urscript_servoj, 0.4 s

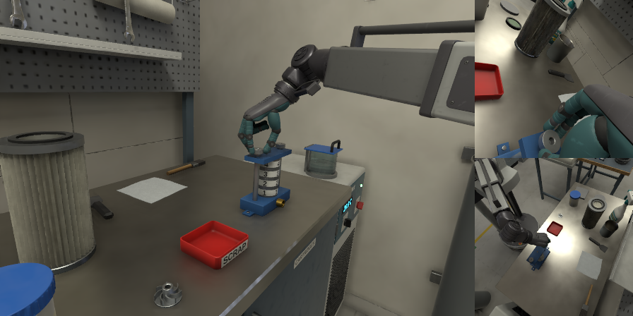R joints 24 96 193 35 -83 -71, 726 -185 166, 1 0 -100, 69 73 0, 20, tips 15 30 121, 24 65 123, 6 66 122, -8 28 66, -17 31 57. Torso joints 694. Base. Camera 330 340 319, 64 -72 -26, -74 -67 4
servoj([0.4250, 1.6786, 0.193, 0.6096, -1.4566, -1.2422])
rq_move(199)
set_thumb([0.015, 0.030, 0.121])
set_index([0.024, 0.065, 0.123])
set_middle([0.006, 0.066, 0.122])
set_ring([-0.008, 0.028, 0.066])
set_little([-0.017, 0.031, 0.057])
set_torso([0.694])
set_base([0.000, 0.000, 0.0000])

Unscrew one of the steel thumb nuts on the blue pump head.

servoj([0.3760, 1.6882, 0.139, 0.3862, -1.1680, -0.6536])
rq_move(189)
set_thumb([0.015, 0.029, 0.121])
set_index([0.024, 0.068, 0.123])
set_middle([0.006, 0.069, 0.123])
set_ring([-0.008, 0.029, 0.066])
set_little([-0.017, 0.031, 0.059])
set_base([0.000, 0.000, -0.0003])
